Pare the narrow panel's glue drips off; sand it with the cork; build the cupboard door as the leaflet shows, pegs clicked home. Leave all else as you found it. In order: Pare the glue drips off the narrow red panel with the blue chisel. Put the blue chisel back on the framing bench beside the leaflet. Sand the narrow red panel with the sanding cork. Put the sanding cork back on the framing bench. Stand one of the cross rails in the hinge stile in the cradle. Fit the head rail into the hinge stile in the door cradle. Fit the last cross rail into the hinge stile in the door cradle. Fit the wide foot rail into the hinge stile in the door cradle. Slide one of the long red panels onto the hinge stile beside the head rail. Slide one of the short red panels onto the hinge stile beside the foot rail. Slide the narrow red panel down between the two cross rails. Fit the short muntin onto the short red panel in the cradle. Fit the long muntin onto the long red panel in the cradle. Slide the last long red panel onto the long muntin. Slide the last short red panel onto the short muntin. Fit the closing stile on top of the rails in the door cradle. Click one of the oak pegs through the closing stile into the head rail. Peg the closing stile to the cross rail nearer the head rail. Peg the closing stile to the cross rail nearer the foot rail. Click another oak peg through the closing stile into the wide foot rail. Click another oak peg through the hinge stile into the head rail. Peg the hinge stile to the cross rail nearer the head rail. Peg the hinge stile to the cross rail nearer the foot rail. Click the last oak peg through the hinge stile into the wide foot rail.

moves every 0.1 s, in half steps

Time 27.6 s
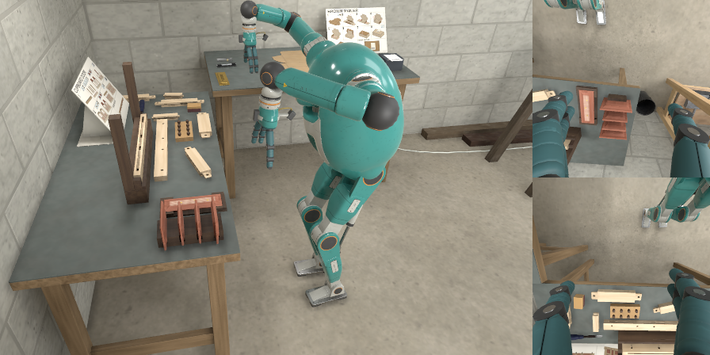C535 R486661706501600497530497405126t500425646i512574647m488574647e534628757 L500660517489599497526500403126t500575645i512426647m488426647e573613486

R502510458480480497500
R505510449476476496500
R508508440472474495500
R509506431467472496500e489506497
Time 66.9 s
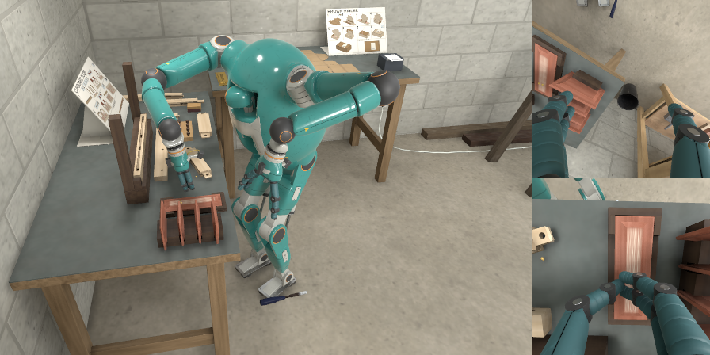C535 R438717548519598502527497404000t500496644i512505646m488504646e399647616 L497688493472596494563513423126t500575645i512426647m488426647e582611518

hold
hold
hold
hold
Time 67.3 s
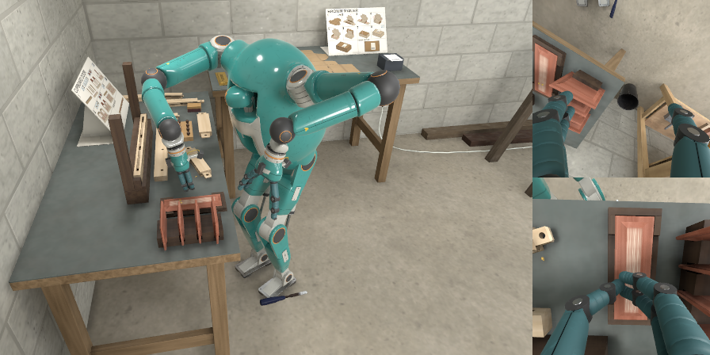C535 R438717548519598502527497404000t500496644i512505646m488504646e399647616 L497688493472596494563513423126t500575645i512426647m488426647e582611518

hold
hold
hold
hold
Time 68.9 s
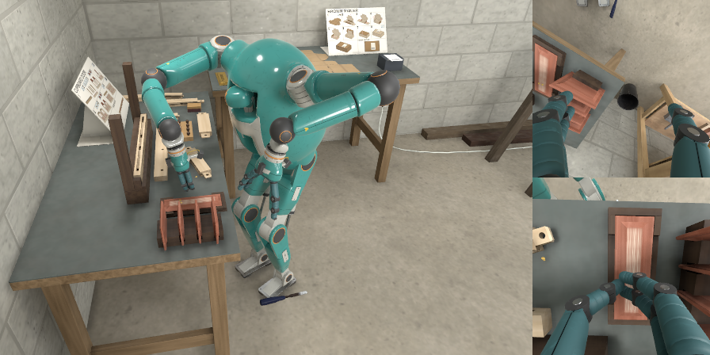C535 R438717548519598502527497404000t500496644i512505646m488504646e399647616 L497688493472596494563513423126t500575645i512426647m488426647e582611518

hold
R490488516500504503500
R481476534502508507500e474472524
R468464553503512508500e462460542
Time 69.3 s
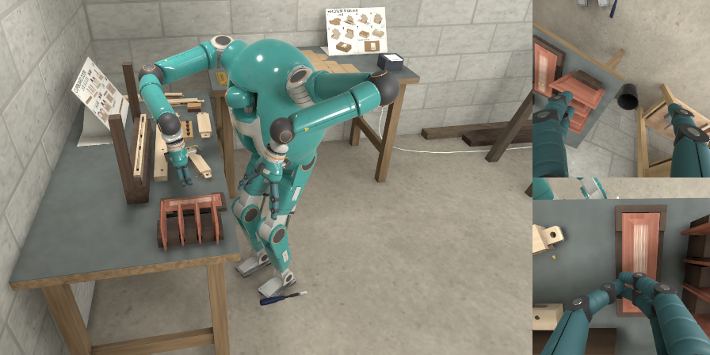C535 R435714553515599502523498403000t500496644i512505646m488504646e396644618 L497688493472596494563514423126t500575645i512426647m488426647e582611518

R459454571503516511500
R453448577502520510500
R453448580500520508500
R452446581502518510500
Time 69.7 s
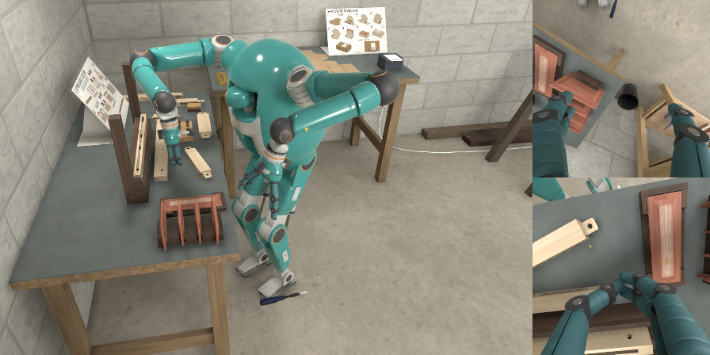C535 R424702570508600500509500400000t500496644i512505646m488504646e386635634 L497688493472596494562514423126t500575645i512426647m488426647e582611518

R452446581502518510500
R453446577500520508500e474454584
R457452573500518506500e481456580
R467464557501514504500
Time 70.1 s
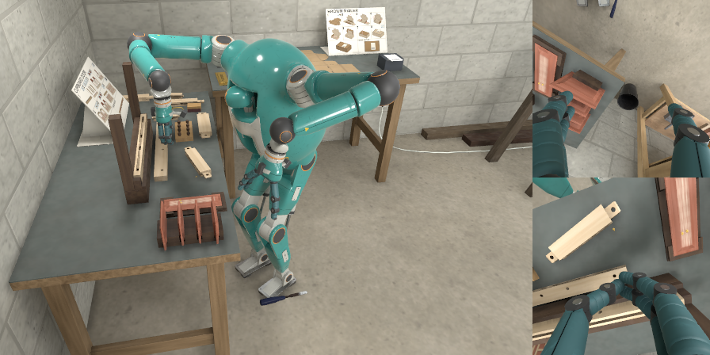C535 R414691587502600499495500400000t500496644i512505646m488504646e380625652 L497689493472596494563514423126t500575645i512426647m488426647e582611518

R477476539501510504500
R488486519
hold
hold
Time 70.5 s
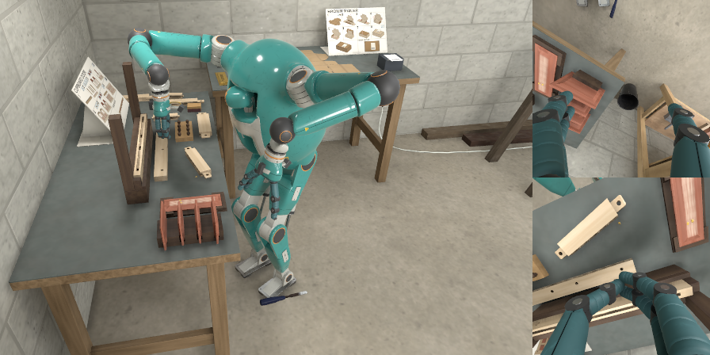C535 R411689590500600500492500400000t500496644i512505646m488504646e379622658 L497688493472596494563513423126t500575645i512426647m488426647e582611518

hold
hold
hold
hold
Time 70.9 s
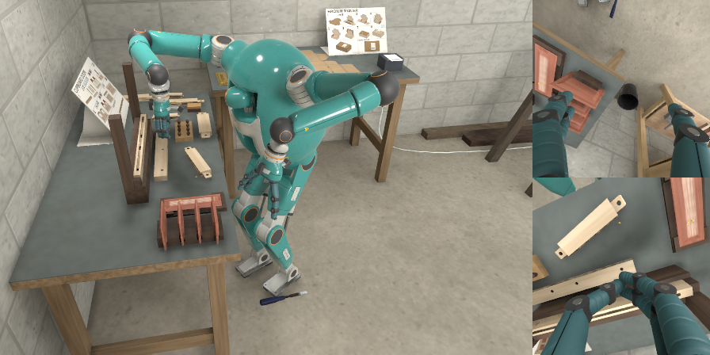C535 R411689590500600500492500400000t500496644i512505646m488504646e380622658 L497688493472596494563513423126t500575645i512426647m488426647e582611518

B499500501
B495503503
B487508508
B478513513
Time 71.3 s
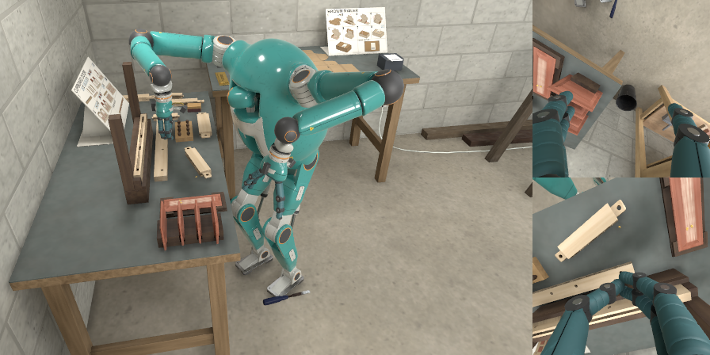C535 R416689589500600500494500400000t500496644i512505646m488504646e382622657 L503689493472596493564513424126t500575645i512426647m488426647e586611520

B470517518
B463520523
B456524527
B451527530
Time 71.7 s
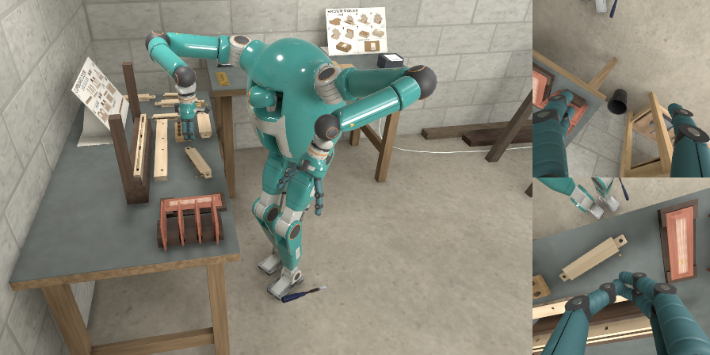C535 R439689587500600500501500400000t500496644i512505646m488504646e398622652 L533688498473596491569513429126t500575645i512426647m488426647e612611529

B446529532
B444530534
B442531535
B441532536
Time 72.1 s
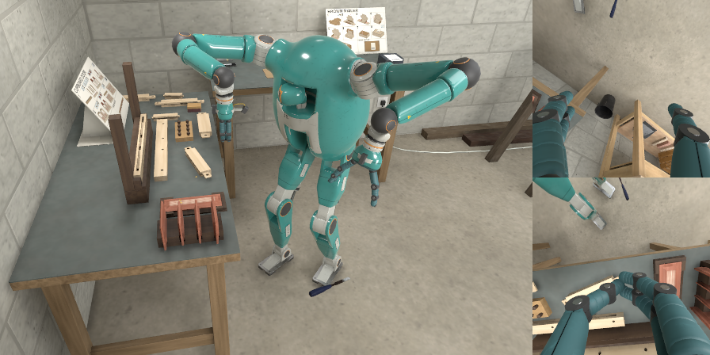C535 R473689587500600500512500401000t500496644i512505646m488504646e425622647 L576688508473596488576513437126t500575645i512426647m488426647e649611547

B441532536
B443530535
B446529533
B450527531
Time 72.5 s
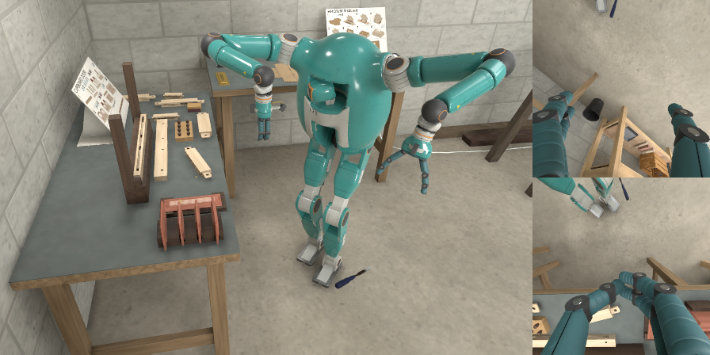C535 R506689590500600500522500402000t500496644i512505646m488504646e452622645 L617688523475596485583514445126t500575645i512426647m488426647e686611570

B455525528
R499500499 B461522524
B468518519
B476513515
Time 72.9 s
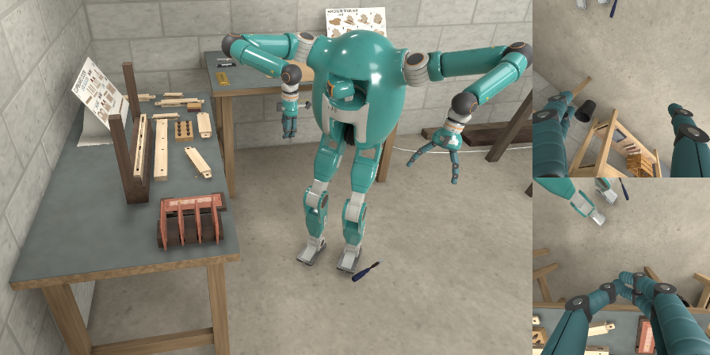C535 R527689594500600500529500404000t500496644i512505646m488504646e471622645 L643688535476596484586514451126t500575645i512426647m488426647e710611588

B484509510
B492504505
hold
hold
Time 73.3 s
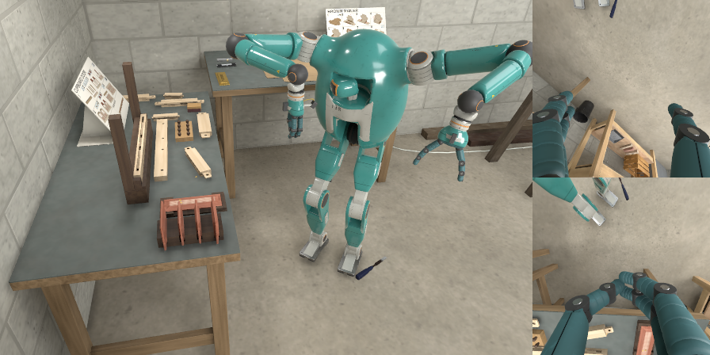C535 R531689595500600500530500405000t500496644i512505646m488504646e476622646 L647688537476596483587514452126t500575645i512426647m488426647e716611593

hold
hold
hold
hold
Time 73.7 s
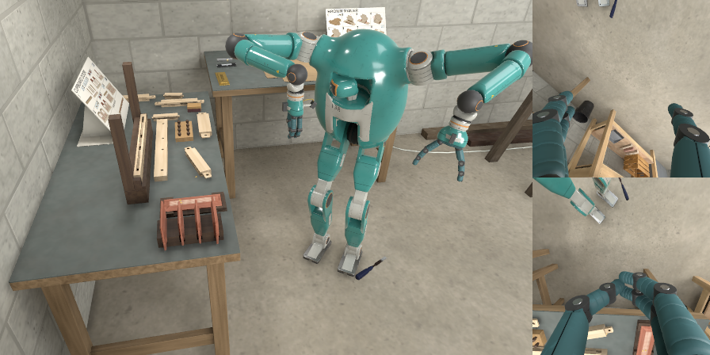C535 R531689595500600500530500405000t500496644i512505646m488504646e475622646 L647688537476596483587513452126t500575645i512426647m488426647e716611593

hold
R500504500 L500504500
R500520500 L500520500
R500540500 L500540500
R499566501 L500566500
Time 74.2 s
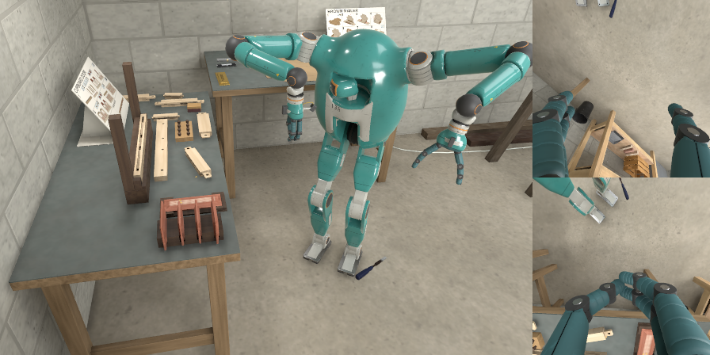C535 R531693595500600500530500405000t500496644i512505646m488504646e475625645 L647693537476596484587513453126t500575645i512426647m488426647e715612592

R500586500 L500588500
R500598500 L500600500
R499604501e504554490 L500604500
R499604501e507552490 L500604500
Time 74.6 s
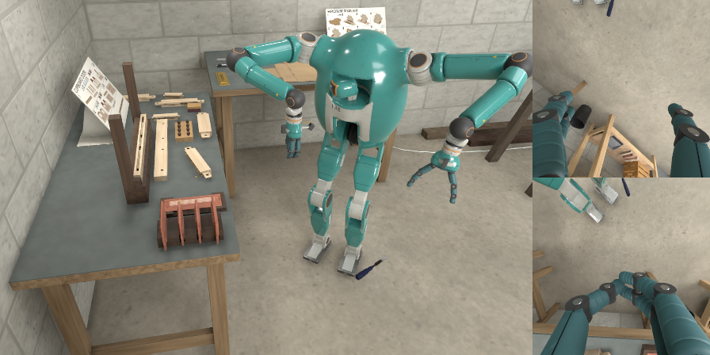C535 R531714595500600501530500405000t500496644i512505646m488504646e476636643 L647714537476596484587513452126t500575645i512426647m488426647e713619584

R499604501 L500604500
R499602501499498501500 L500602500
R499602501 L501604501
R500602500 L501606501
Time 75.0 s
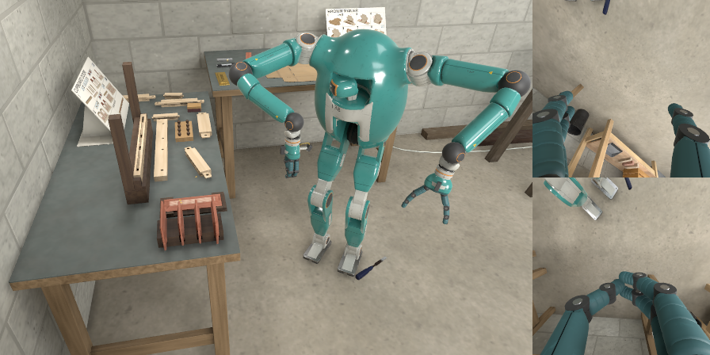C535 R530737595500600500530500405000t500496644i512505646m488504646e478650641 L647738537476596484587513452126t500575645i512426647m488426647e708632576

R499602501 L500604500e474564472
R499598501 L500600500
R499592501e524550495 L500592500
R500568500 L501570501500498500500
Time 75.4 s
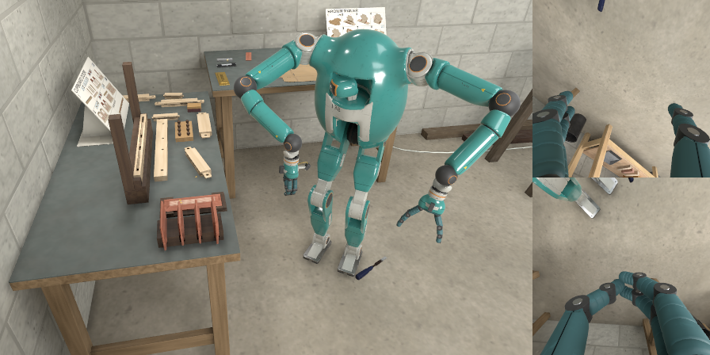C535 R530759595500600500530500405000t500496644i512505646m488504646e483663640 L647760537476596484587513452126t500575645i512426647m488426647e703647571

R500546500 L500548500
R500524503 L500524500
hold
R500500500
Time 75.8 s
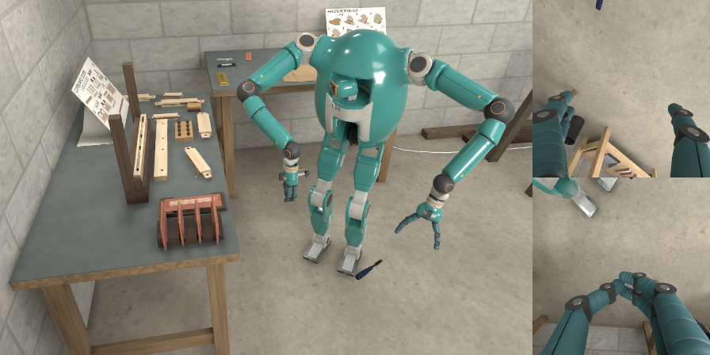C535 R530765595500600500530500405000t500496644i512505646m488504646e485667640 L647767537476596484587513453126t500575645i512426647m488426647e701652570

hold
hold
R501504501 L501506501
R503514503501500499500e496522501 L503514503e503512500
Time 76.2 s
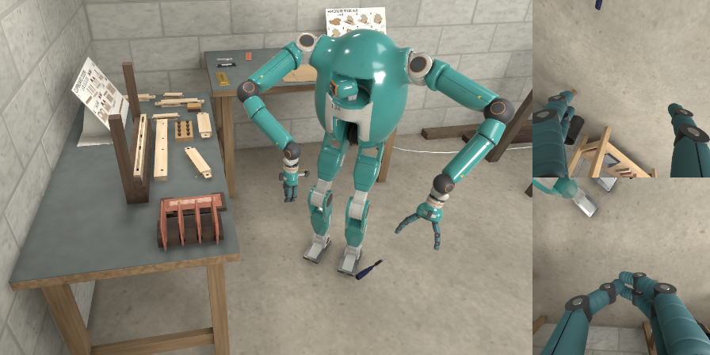C535 R531766595500600500530500405000t500496644i512505646m488504646e485667640 L647767537477596483587513453126t500575645i512426647m488426647e701652571

R503522506e490538504 L501520504e506520497
R501526504e487546504 L501526504503500500500e504526496
R499526499500500500500e487548502 L500526500e504530496
R501536501e489556500 L501536501e506538494
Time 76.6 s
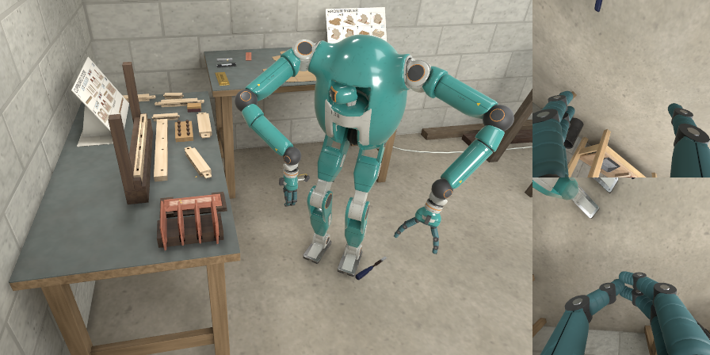C535 R531773596501600501530501405000t500496644i512505646m488504646e483677641 L647774538477596485587514453126t500575645i512426647m488426647e702658570

R500540500e489560500 L501540499e506540494
R501544499e490562502 L499542499e503544494
R500550500e494566503 L499548499e501548496
R501546499e494562503 L501546499e501546496
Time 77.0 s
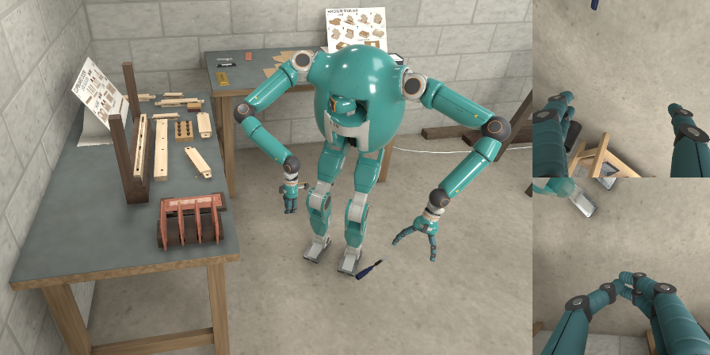C535 R531784596501600501530501405000t500496644i512505646m488504646e481691642 L647785538477596485587514453126t500575645i512426647m488426647e702668569

R499538499e493554502 L499538499e501538496
R499536499e494550500 L497536497e501538496
R500538500e496550501 L500538497e503540497
R501534499e497548500 L500536500e503536497
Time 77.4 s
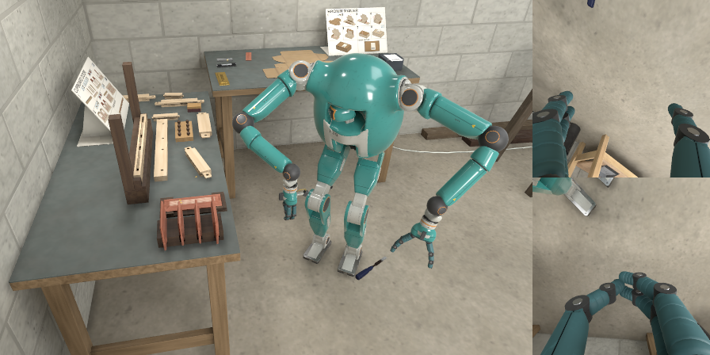C535 R531791596501600501530501405000t500496644i512505646m488504646e480703642 L647792538477596485587514453126t500575645i512426647m488426647e703677568

R500536497e497548500 L500536500e501536499
R499538499e499548501 L499538499e500538497
R500538500e499546501 L500538500e500538497
R500536500e499544501 L500534497e501536499
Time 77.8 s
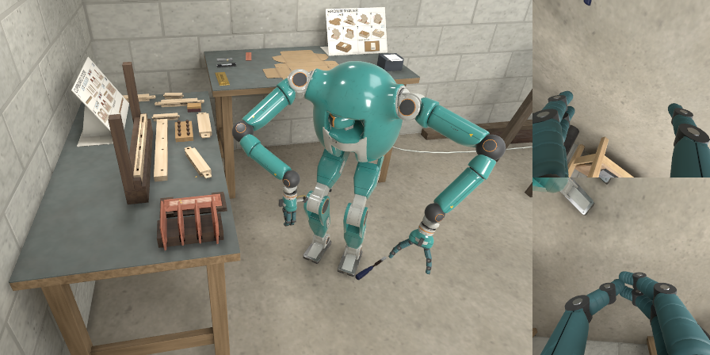C535 R531800596501600501530501405000t500496644i512505646m488504646e479713643 L647802538476596485587514453126t500575645i512426647m488426647e703685567

R499536499e499544501 L501536499e501536499
R499536499e499544501 L500536500e500536497
R500536500e499544501 L499536499e500536497
R500538500e499546501 L499538499e500538497
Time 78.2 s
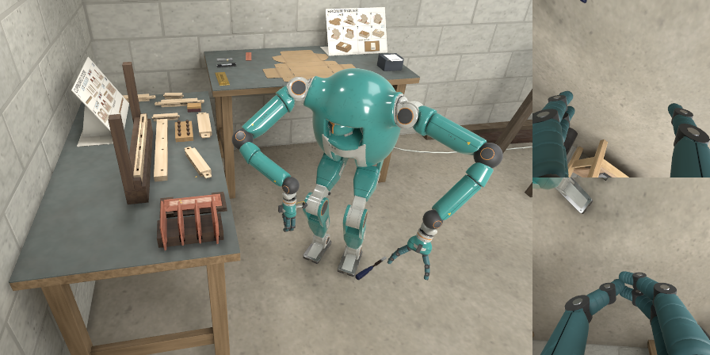C535 R531809596501600501530501405000t500496644i512505646m488504646e478723643 L647810538477596485587514453126t500575645i512426647m488426647e703693567

R501540499e499546501 L500538500e500538497
R501538499e500546500 L500538500e500536497
R500538500e499546501 L499538499e500538497
R500542500e499548501 L499542499e500542497
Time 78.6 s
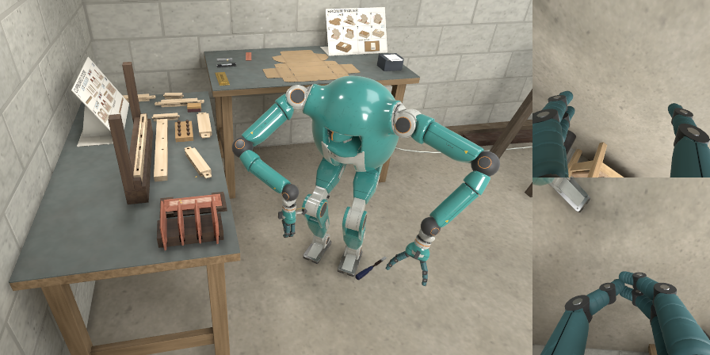C535 R531817596501600501530501405000t500496644i512505646m488504646e478733643 L647818538476596485587514453126t500575645i512426647m488426647e703702566

R500542500e499550501 L500542500499500499500e500540497
R500540500e497548500 L500540500e500538497
R500542500e497548500 L500542500e500540497
R500542500e497550500 L500542500e499540496
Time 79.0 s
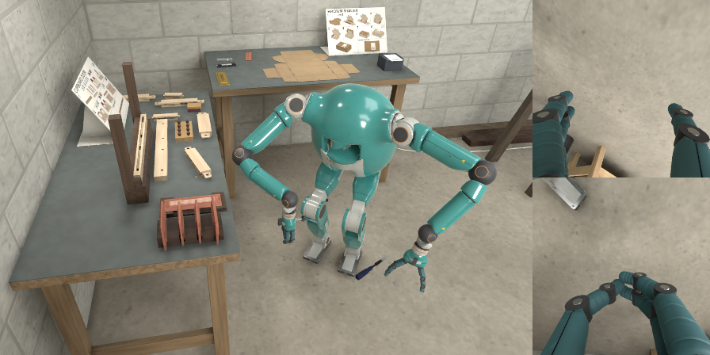C535 R531827596501600501530501405000t500496644i512505646m488504646e478744644 L647828538477596484587513453126t500575645i512426647m488426647e703711565

R500540500e497550500 L499540499e500536494
R500542500e497552500 L500542500e500538494
R500544500e497554500 L500544500e500542494
R500544500e497554500 L500544500e500542494
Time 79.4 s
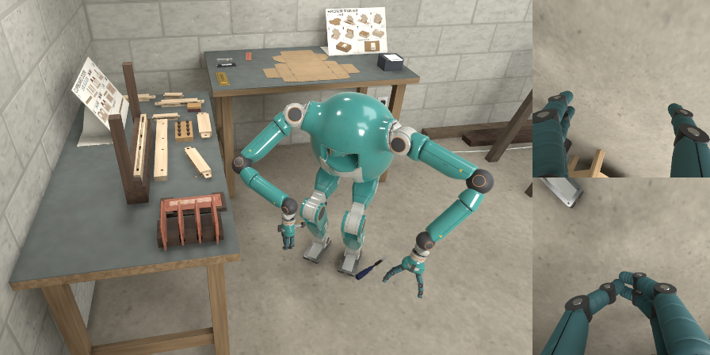C535 R531836596501600501530501404000t500496644i512505646m488504646e477755644 L647837537477596484587513453126t500575645i512426647m488426647e702720564

R500540500e496552499 L500540500e500536494
R500540500e496552499 L500538500e500536494
R500540500e496552499 L499538499e500536494
R500542500500498500500e496554499 L500542500e498538493
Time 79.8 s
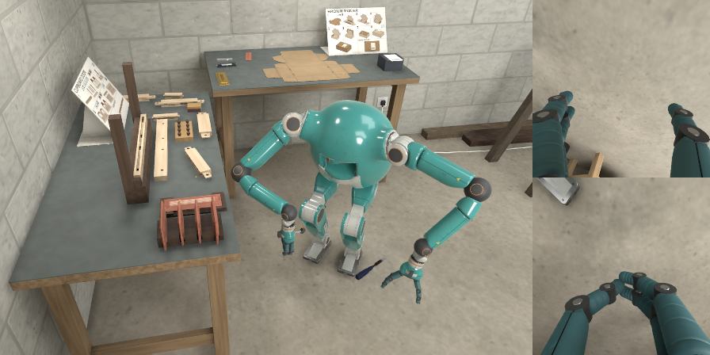C535 R531845596501600501530501405000t500496644i512505646m488504646e476767644 L647846537477596484587513453126t500575645i512426647m488426647e702728562

R500542500e496556499 L500542500e498540493
R501540499e496556499 L499540499e498536493
R501540499e497556500 L500540497e497538492
R500538500e497552500 L500538500499502501500e498534493
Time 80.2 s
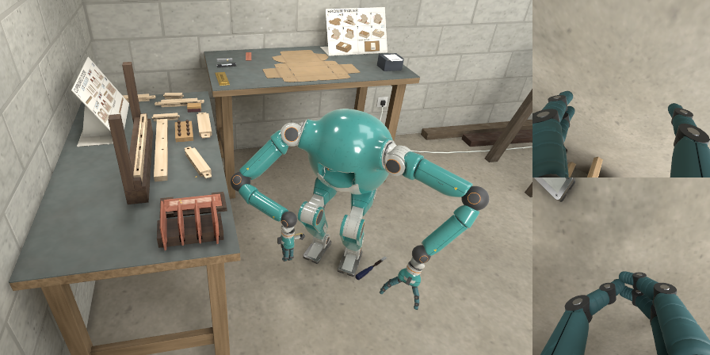C535 R531853595501600501530501405000t500496644i512505646m488504646e475779643 L647854537477596484587513453126t500575645i512426647m488426647e702737560

R500534500e496550499 L500534500e498532493
R499536499499500501500e497552500 L499536499e498534493
R499538499e499554501 L499536499e497534492
R501530499e497550500 L500532500e497528492
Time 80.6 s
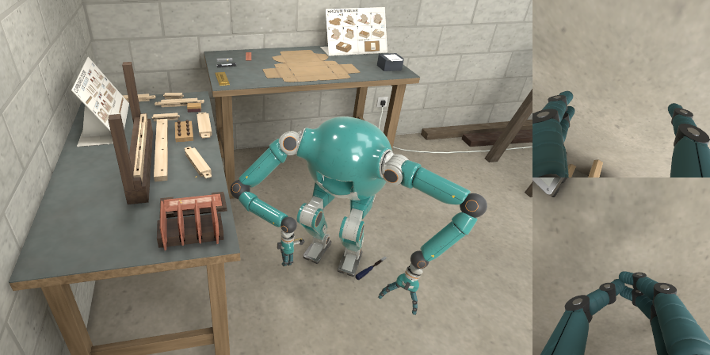C535 R531862595500600500530500405000t500496644i512505646m488504646e474791644 L647863537476596484587513452126t500575645i512426647m488426647e702744559

R500524500e497544500 L500524500e498522493
R500518500e500532503 L499518499e499518496
R500514500e503524506 L500514500
Re506514506
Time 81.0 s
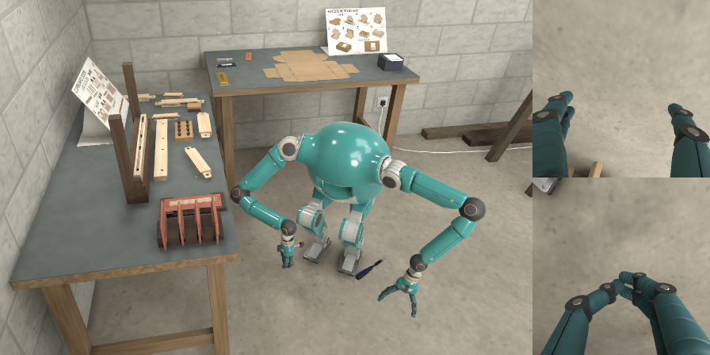C535 R530865595500600500530500405000t500496644i512505646m488504646e474798644 L647866537476596484587514452126t500575645i512426647m488426647e701748558

hold
R500502500
hold
hold
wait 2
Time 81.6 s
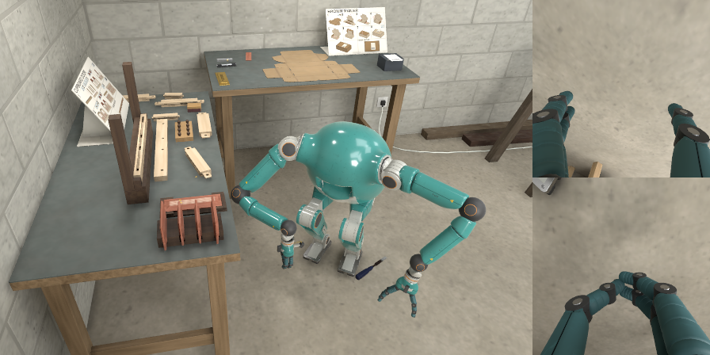C535 R530865595500600500530500405000t500496644i512505646m488504646e474799645 L647866537476596484587513452126t500575645i512426647m488426647e701748558

hold
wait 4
R500500500500492500500t500497500i500502500m500502500
R500502497500484500500t500486501i500512501m500513501
R499502496500474500500t500476501i500517501m500517501
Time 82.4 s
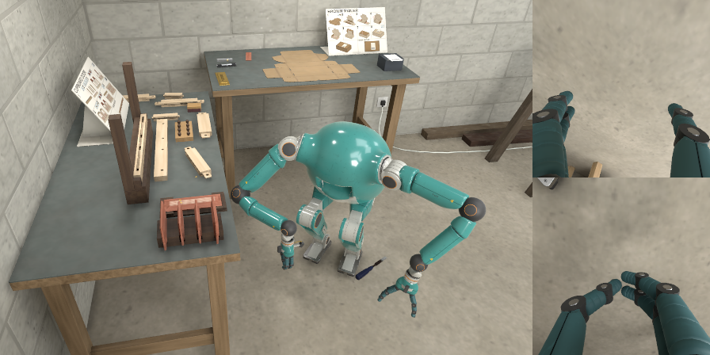C535 R531866595500600500538500408005t500488645i512511646m488510647e474799644 L647866537476596484587513452126t500575645i512426647m488426647e701748558

R497500494500464500500t500477501i500521501m500523501
R497500494501456499500
R497502492503450500500
R497502492503446500500t500498500
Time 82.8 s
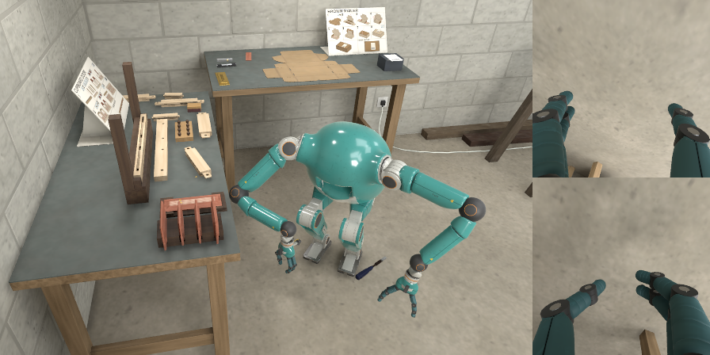C535 R530866593500600500568500427042t500469646i512528647m488529647e473796641 L647866537476596484587513452126t500575645i512426647m488426647e701748558

R498502493501446499500m500500499
R497502494501446499500t500501500
R497502492501446499500
R497502492500446500500
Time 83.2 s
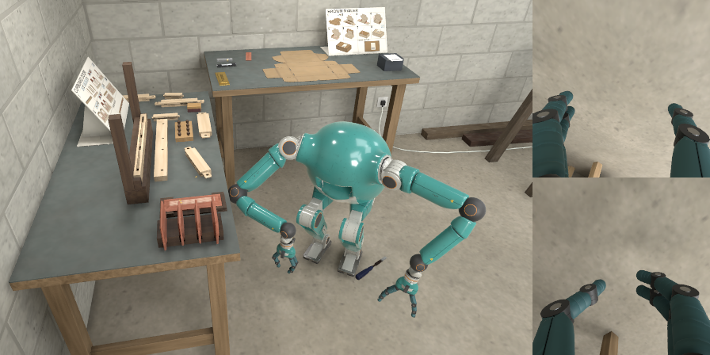C535 R530866592500600500592500461042t500470646i512529647m488528646e471792637 L647867537476596484587513452126t500575645i512426647m488426647e701748558

R497502492500446500500
R497502492501444499500e494478477
R498502493503444500500e495478476
R498500493503446500500
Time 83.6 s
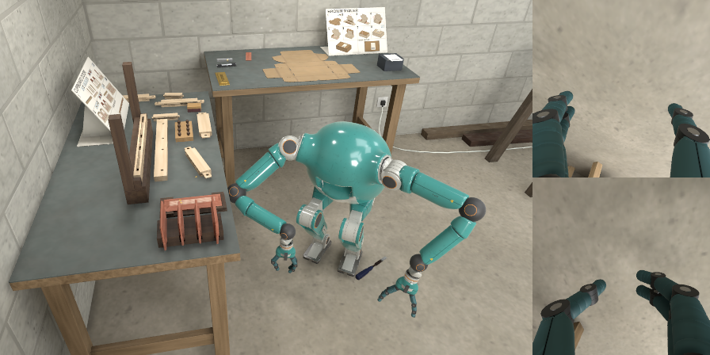C535 R529867590500600500600500503041t500470646i512529647m488528646e470788632 L647866537476596484587513452126t500575645i512426647m488426647e701748558

R498500493501446499500
R497502492501446499500
R497502492501446499500
R497502492500446500500
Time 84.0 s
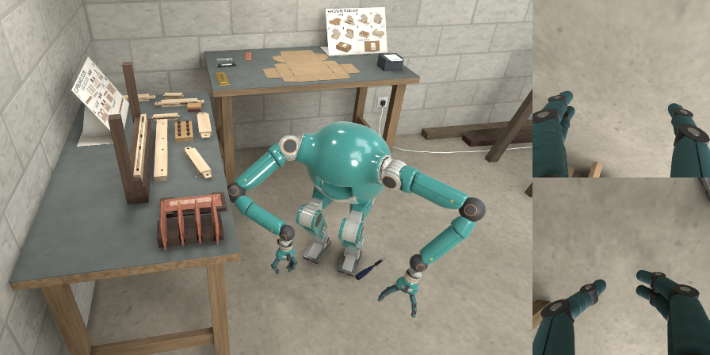C535 R529867588500600500590500543041t500470646i512529647m488528646e470784629 L647867537476596484587513452126t500575645i512426647m488426647e701748558

R498502493501446501500
R498502493503446500500
R497500492501446499500
R497502492501446499500
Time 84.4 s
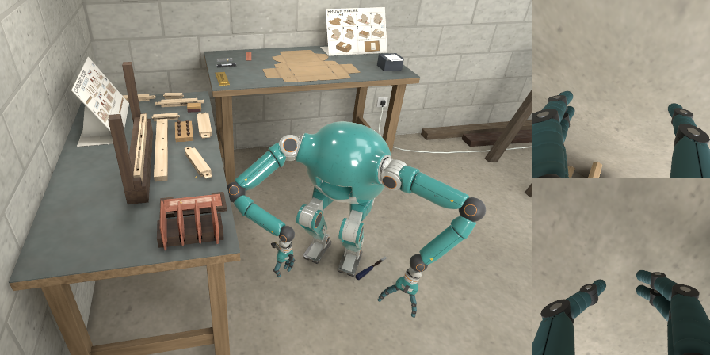C535 R528867587500600500565500576041t500470646i512529647m488528646e470781625 L647867537476596484587513452126t500575645i512426647m488426647e701748558

R497502492503446500500e501480479
R498502493503446500500e501480479
R498500493500446500500
R498500493500446500500
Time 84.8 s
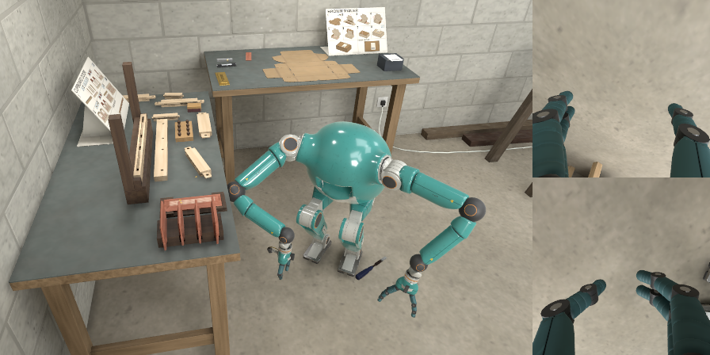C535 R528868585500600500528500596041t500470646i512529647m488528646e470777621 L647867537476596484587513452126t500575645i512426647m488426647e701748558

R497500492501446499500
R497502492503448500500
R498502493501448501500
R498502493501452499500
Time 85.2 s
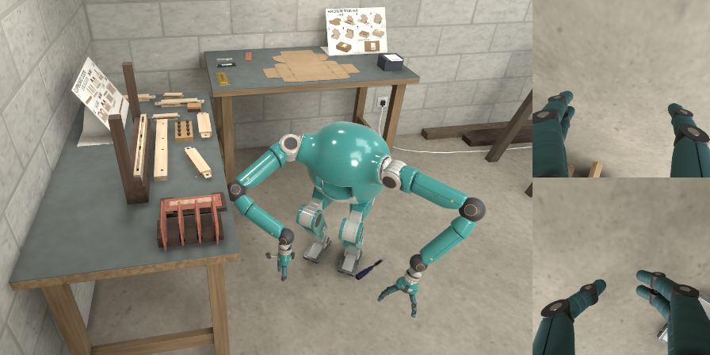C535 R528868583500600500489500599041t500470646i512529647m488528646e471774618 L647867537476596484587513452126t500575645i512426647m488426647e701748558

R497500494501460499500
R499500496500472500500
R500500497500482500500
R499500499500490500500
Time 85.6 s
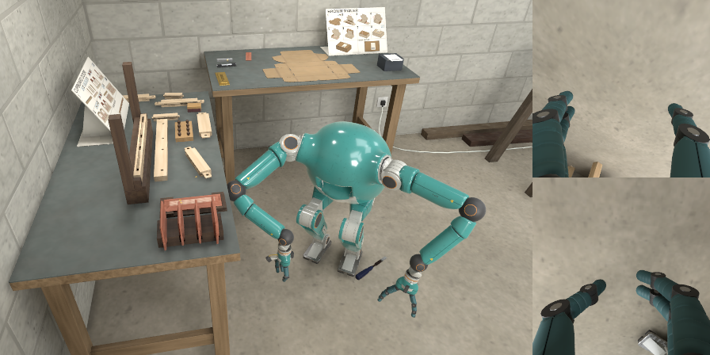C535 R527868583500600500469500595041t500470646i512529647m488528646e471772616 L647867537476596484587513452126t500575645i512426647m488426647e701748558

hold
R500500500
hold
L499500501500498500500t500496500i500504500m500504500
L499504507501492501500t500488500i500512500m500512500
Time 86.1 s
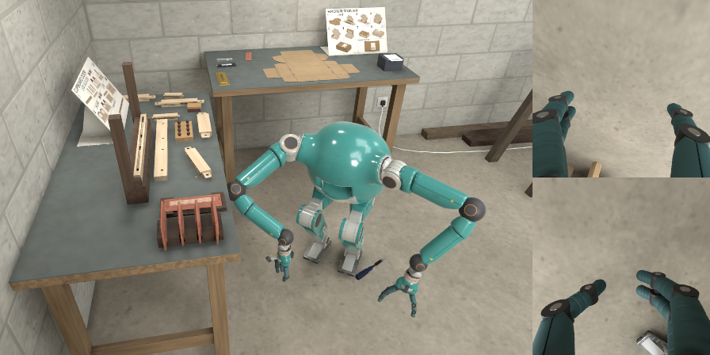C535 R527868583500600500469500595041t500470646i512529647m488528646e471772616 L647867537476596484588514454126t500572646i512429647m488429647e701748558

L500510514504486501500t500488500i500512500m500512500
L499518524507478501500t500490500i500511500m500511500
L496522533509468503500t500493500i500511500m500511500
L498526542511460503500t500495500i500511500m500511500
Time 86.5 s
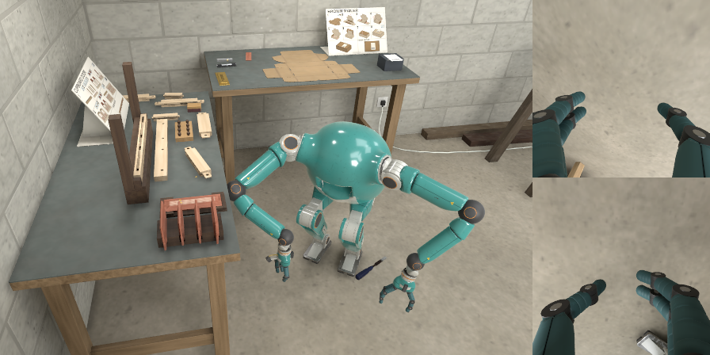C535 R527868583500600500469500595041t500470646i512529647m488528646e471772616 L646871543478596485595518473098t500559646i512444647m488444647e703753560

L497528550513454501500t500495500i500511500m500511500
L495528551513450501500t500494500i500511500m500511500
L497526552514450503500t500492500i500511500m500511500
L497524552513450504500t500492500i500511500m500511500
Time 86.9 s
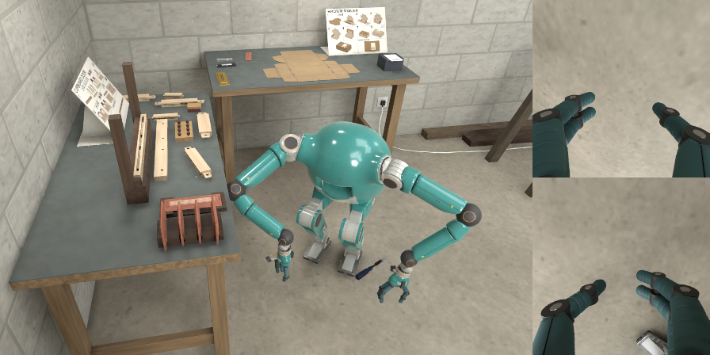C535 R527868583500600500469500595041t500470646i512529647m488528646e471772616 L646877555481597487597520512077t500552646i512458647m488458647e706763567

L497522552511450503500t500491500i500512500m500512500
L497518552511450500500t500491500i500511500m500511500
L495516551511450500500t500491500i500505500m500505500
L497514552510448501500t500491500i500504500m500504500
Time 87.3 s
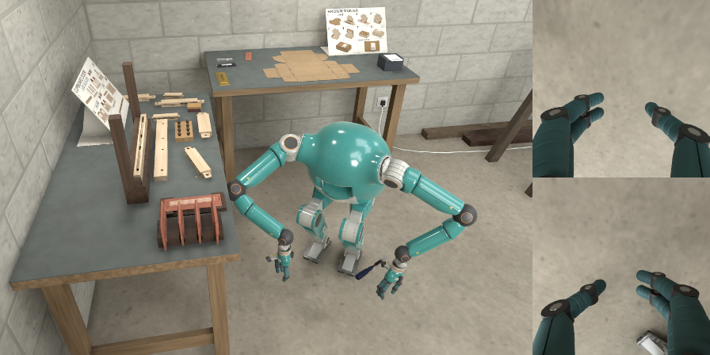C535 R527868583500600500469500595041t500470646i512529647m488528646e471772616 L645881567485598489585519549056t500541646i512468647m488468647e709772578

L498512551510448501500t500489500
L497510552510450501500t500494499i500507499m500507499
L497508552510450501500i500501499m500501499
L497506550508450500500t500498500i500499500m500499500
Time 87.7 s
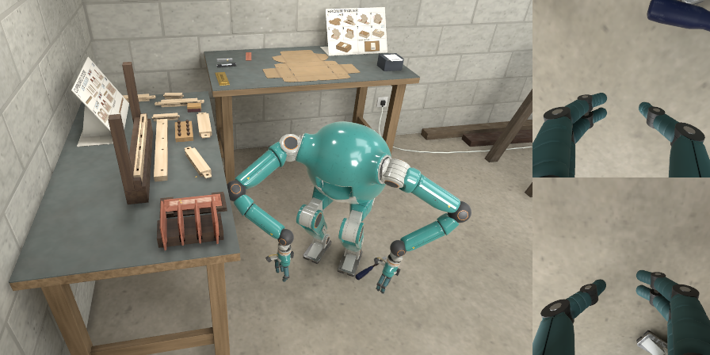C535 R527868583500600500469500595041t500470646i512529647m488528646e471772616 L644883578488599492559514579044t500533645i512472646m488472646e711780593

L495504551510450498500t500498500
L497500552510448498500
L498498551507448498500e496520574
L497498552506448497500
